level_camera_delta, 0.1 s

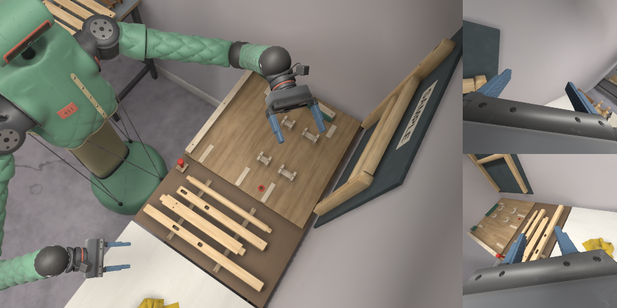R -296 1073 69, 85 51 11, 6 12 -99, 57. L 209 726 349, 31 13 -94, -94 -11 -32, 110. Base. Camera 1525, 4 93 37, 100 -4 0

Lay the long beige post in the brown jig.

R530543510500509509500 L500500500500500500500 B500500500
